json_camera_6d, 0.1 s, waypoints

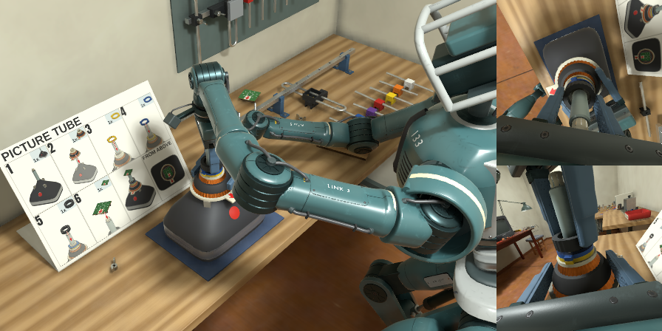R -81 28 1299, -46 62 -63, -89 -29 36, 84. L -82 -13 1265, 0 78 62, -25 -60 76, 49. Base. Camera 1759, -1 -78 -63
{"right": {"position": [-0.081, 0.028, 1.299], "rotation": [-0.039, -0.728, -0.684, -0.886, -0.292, 0.361], "gripper": 0.084}, "left": {"position": [-0.082, -0.013, 1.265], "rotation": [-0.968, 0.160, -0.194, -0.252, -0.602, 0.758], "gripper": 0.049}, "base": [0.000, 0.000, 0.000]}

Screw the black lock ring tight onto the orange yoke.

{"right": {"position": [-0.082, 0.031, 1.302], "rotation": [-0.047, -0.722, -0.690, -0.883, -0.293, 0.366], "gripper": 0.082}, "left": {"position": [-0.083, -0.013, 1.265], "rotation": [-1.000, -0.008, 0.026, 0.025, -0.618, 0.786], "gripper": 0.047}, "base": [0.000, 0.000, 0.000]}
